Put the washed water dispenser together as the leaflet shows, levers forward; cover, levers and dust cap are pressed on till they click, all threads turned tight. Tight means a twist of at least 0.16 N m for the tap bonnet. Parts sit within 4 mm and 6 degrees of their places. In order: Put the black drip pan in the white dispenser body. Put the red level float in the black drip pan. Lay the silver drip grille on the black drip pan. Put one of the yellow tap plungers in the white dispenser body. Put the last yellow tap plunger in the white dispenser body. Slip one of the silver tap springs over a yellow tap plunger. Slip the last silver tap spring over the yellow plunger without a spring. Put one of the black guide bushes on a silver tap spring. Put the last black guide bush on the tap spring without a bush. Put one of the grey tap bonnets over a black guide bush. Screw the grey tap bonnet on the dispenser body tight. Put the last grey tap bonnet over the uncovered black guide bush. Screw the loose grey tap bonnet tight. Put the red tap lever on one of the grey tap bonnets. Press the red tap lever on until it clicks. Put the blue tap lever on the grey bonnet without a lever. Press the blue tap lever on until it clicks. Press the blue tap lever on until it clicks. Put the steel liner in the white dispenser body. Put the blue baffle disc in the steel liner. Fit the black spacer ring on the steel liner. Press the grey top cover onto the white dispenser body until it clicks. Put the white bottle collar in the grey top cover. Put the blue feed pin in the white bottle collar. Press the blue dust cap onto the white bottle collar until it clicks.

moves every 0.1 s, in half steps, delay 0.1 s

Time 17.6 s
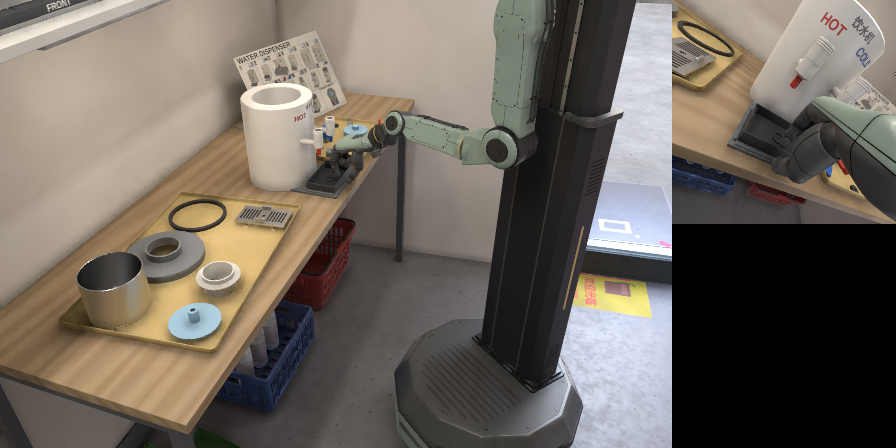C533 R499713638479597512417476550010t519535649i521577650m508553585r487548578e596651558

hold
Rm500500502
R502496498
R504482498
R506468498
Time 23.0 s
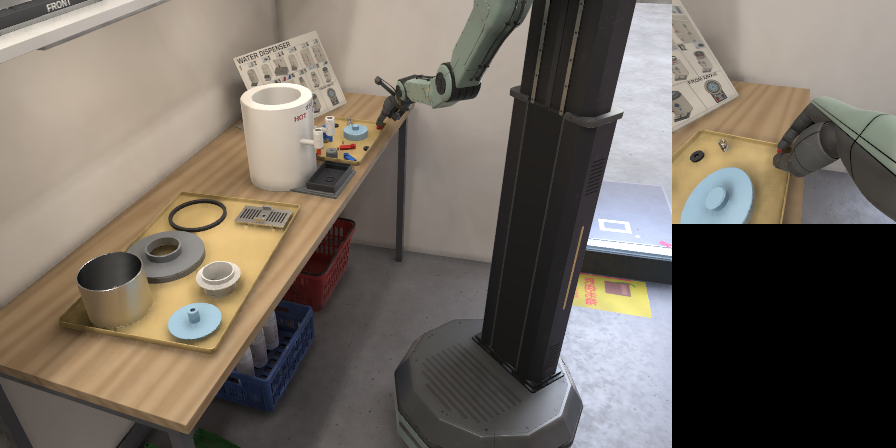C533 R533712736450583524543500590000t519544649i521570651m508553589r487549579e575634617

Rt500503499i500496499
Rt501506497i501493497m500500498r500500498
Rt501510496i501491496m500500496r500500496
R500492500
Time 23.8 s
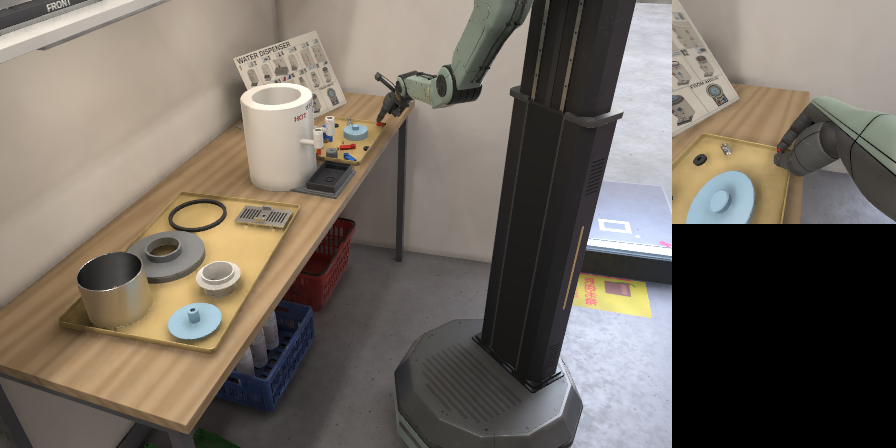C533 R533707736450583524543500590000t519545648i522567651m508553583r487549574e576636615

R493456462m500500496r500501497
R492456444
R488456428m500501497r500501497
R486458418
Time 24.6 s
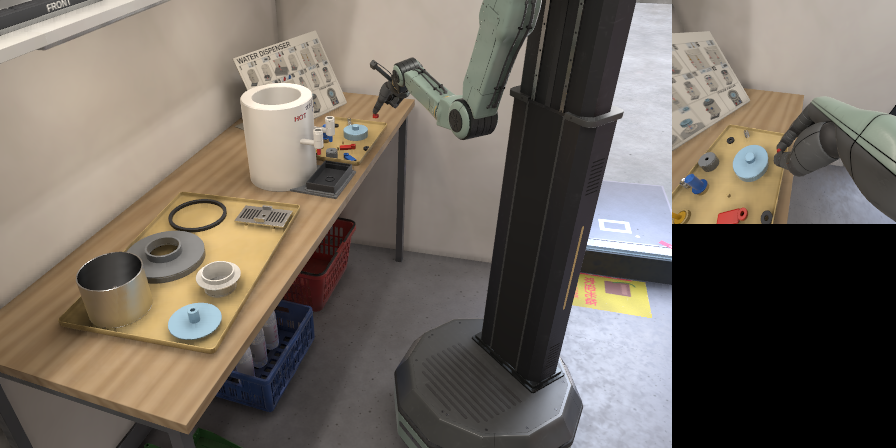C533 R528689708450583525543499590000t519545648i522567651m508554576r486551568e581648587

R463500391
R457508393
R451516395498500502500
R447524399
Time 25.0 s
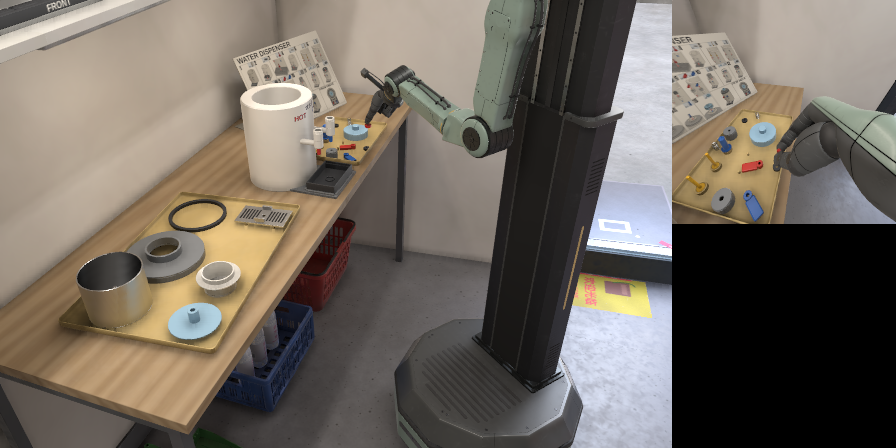C533 R520688684450583525543499590000t519545648i522567651m508554576r486551568e586651570

R441528402t503510498
R437528404
R435530408
R434532412498500500500
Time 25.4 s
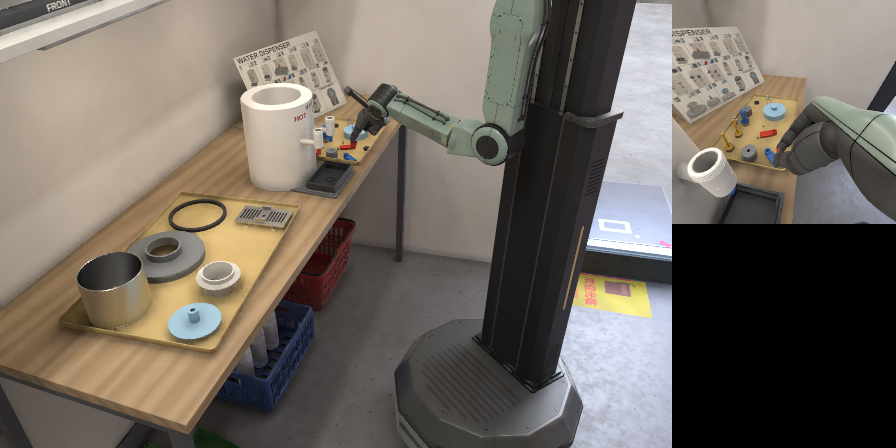C533 R507693662450583525544500590000t520546649i522567651m508554576r486551568e591652563

R436532424
R442528436
R457524453
R471524471
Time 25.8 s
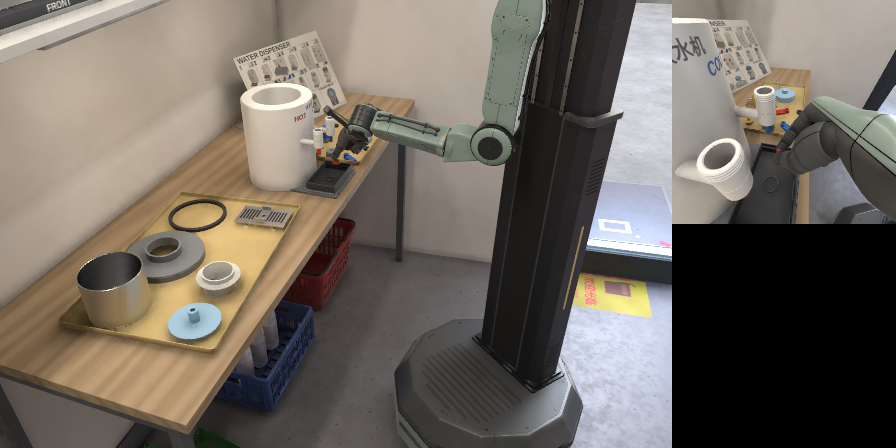C533 R495699647450583525545500589000t520546649i522567651m508554576r486551568e589652564

R486526484
R494528494
R498520500
hold
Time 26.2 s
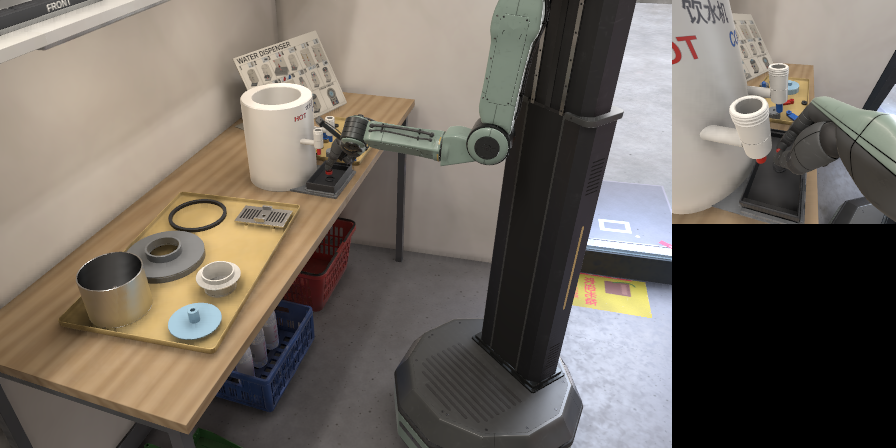C533 R490705641450583525544500590000t520546649i522567651m508554576r486551568e587651565

hold
hold
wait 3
R502502500
R504506500498500502500
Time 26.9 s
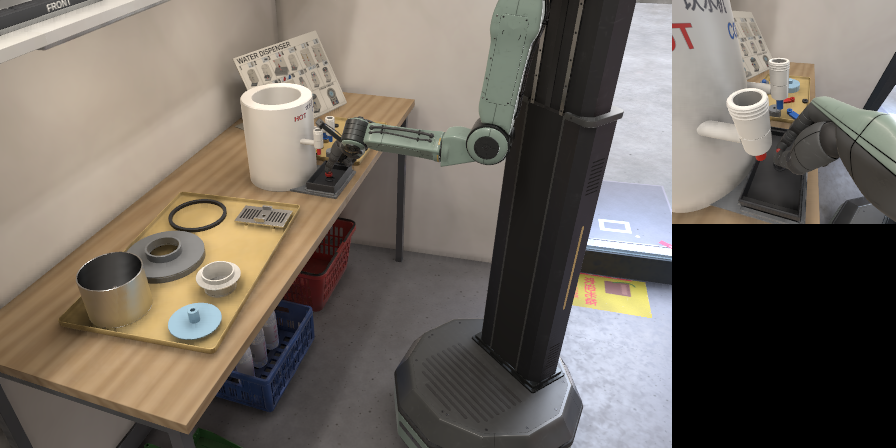C533 R489706641450583524544500590000t520546649i522567651m508554576r486551568e587651565

R504508500496500502500
R502508500
R500510500
R500510500
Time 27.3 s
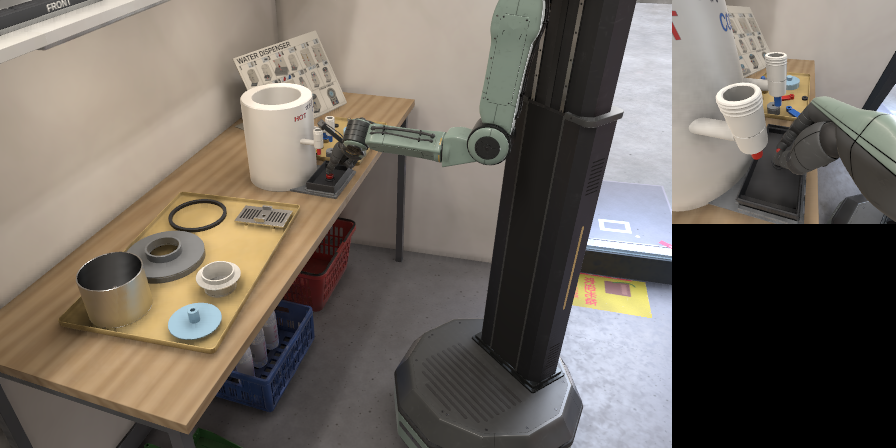C533 R490708641449583523544502590000t520546649i522567651m508554576r486551568e587652565

R500508500
R500510500
R500508500
R500506500
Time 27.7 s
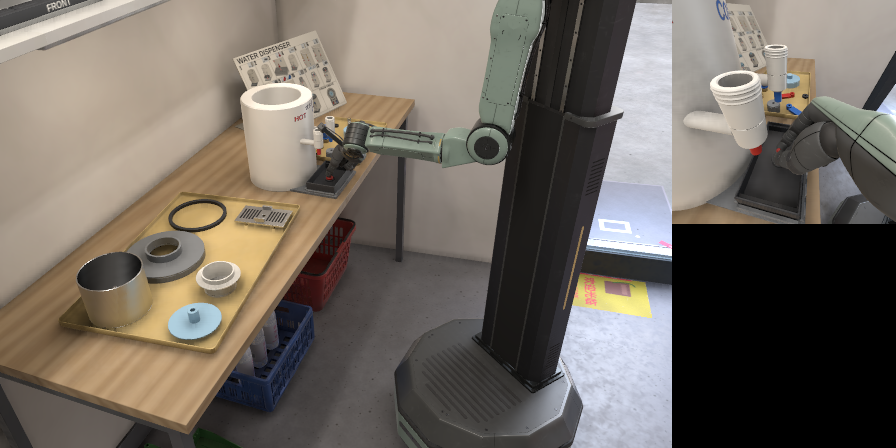C533 R490710641449583523544502590000t520546649i522567651m508554576r486551568e587651565

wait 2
R500504500t500506498i500494498
R500502500t500501500i500499500
Rt500499500i500501500
hold
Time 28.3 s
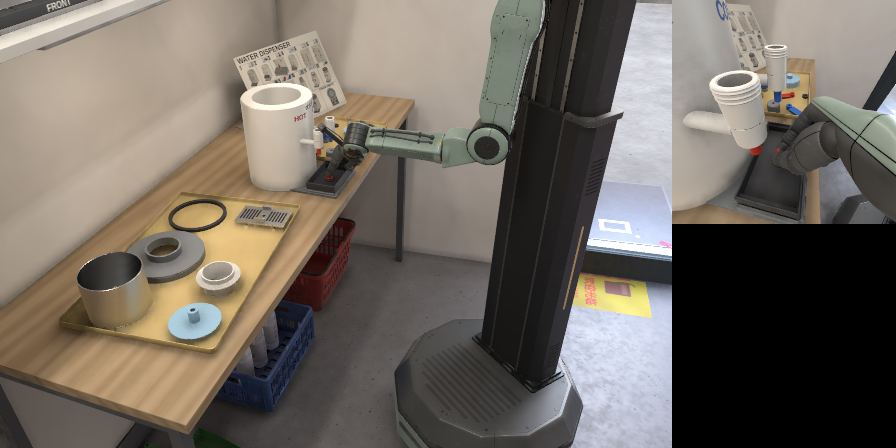C533 R490710641449583523544502590000t520545649i522568651m508554576r486551568e587652565

Rt500499500i500501500
R500498500i500501500
R508486498t501496500i500504500
R516476494t500493499i499507499m500501504r500498505
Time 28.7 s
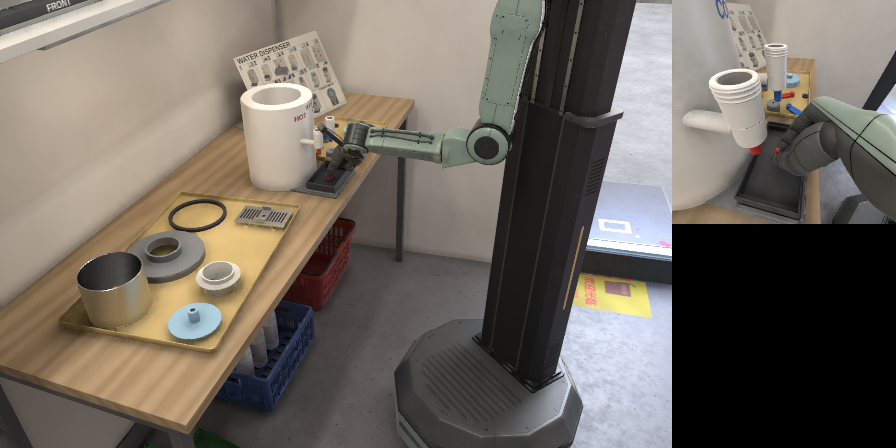C533 R490710641449583523544502590000t520543650i522569651m508554576r486551568e587652565

R520472491m500500506r500499506
R522470491m500496507r500499506
R526460487498502490500m500498507r500499506
R535454481495504478500m499502504r500499505
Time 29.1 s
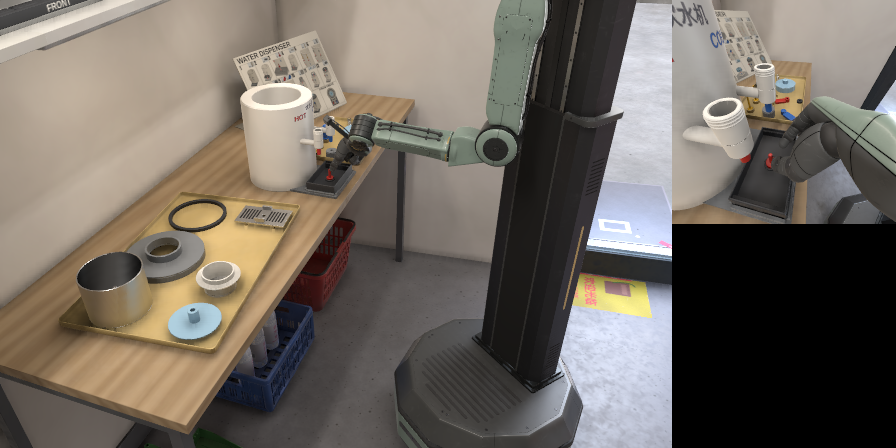C533 R495703639450584523544502590008t520537649i521576650m508552583r487550574e591652563

R545456469493504464500t499500500m499502504r500499504
R553462461493506454500
R547470461493506460500
R539478467493504470500m500499502
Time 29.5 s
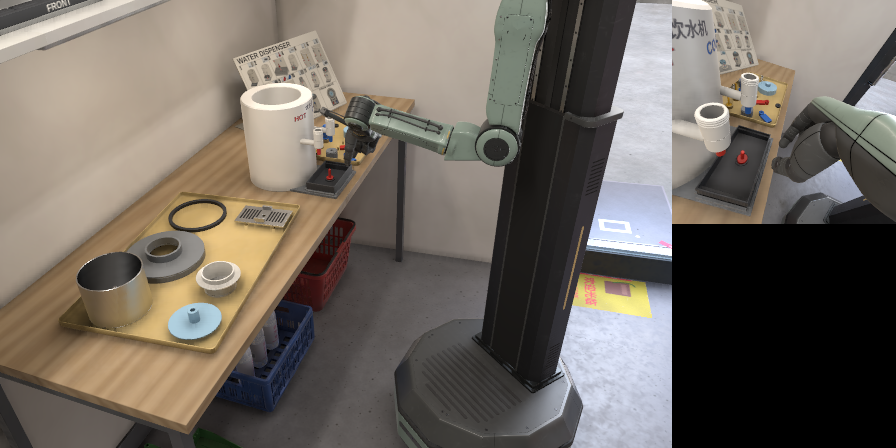C533 R506694632475595520547494588009t519537649i521576650m508553588r487548579e591652563

R526488481496502482500
R510496494498500492500
hold
hold
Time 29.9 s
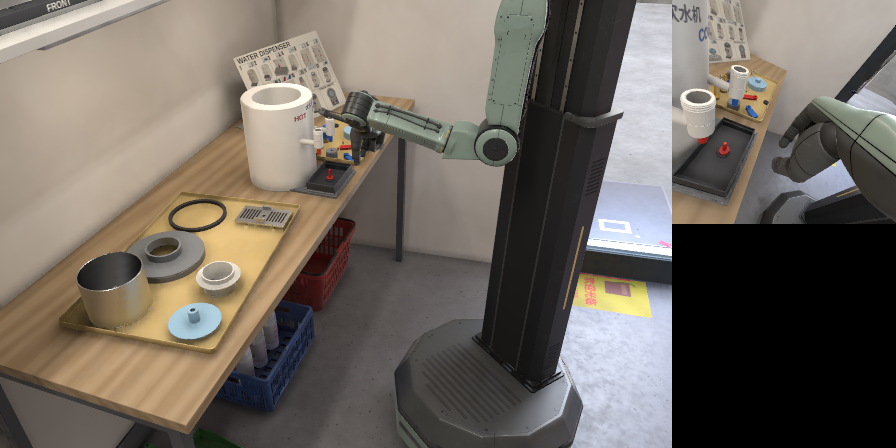C533 R512692628485597518547491588008t519537649i521576650m508552590r487548579e590652563

B502500502
B510500510
B522500523
R496500496 B534501537
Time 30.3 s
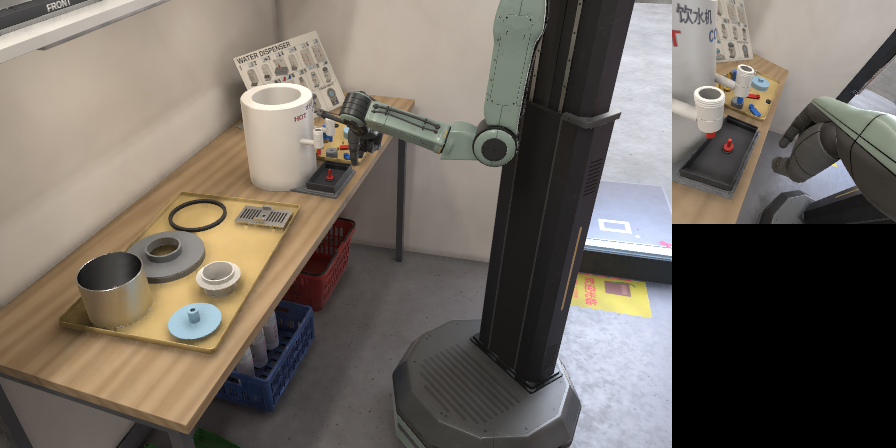C533 R508692625485597517546491589008t519537648i521576650m508552590r487548579e588652562

B544502547
R494500494 B550502551
R498500496 B550502551
B545502548
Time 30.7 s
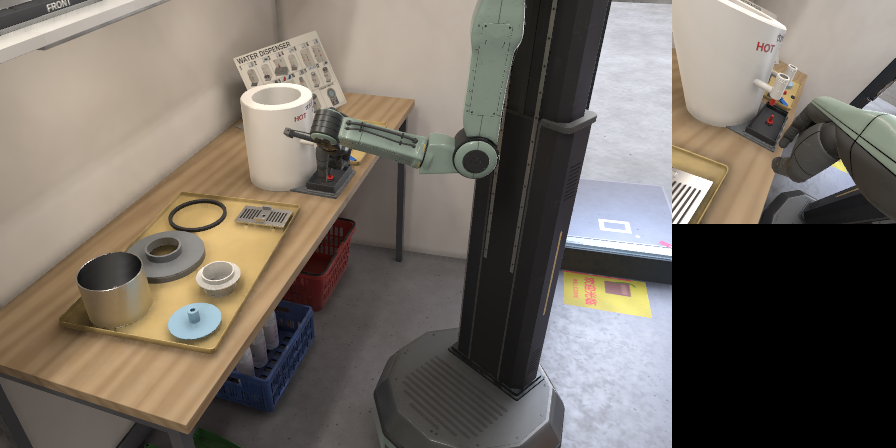C533 R487692602483597516534491594008t519537648i521576650m508552590r487548579e575652549

B537502540
B527501528
B514501512
R502500506
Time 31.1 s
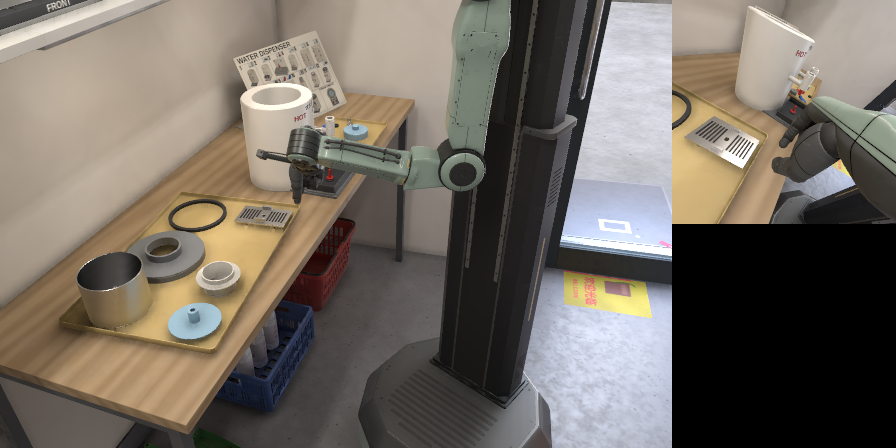C533 R470692576482597514522490597008t519537649i521576650m508552590r487548579e564652536

hold
R504498504
hold
hold
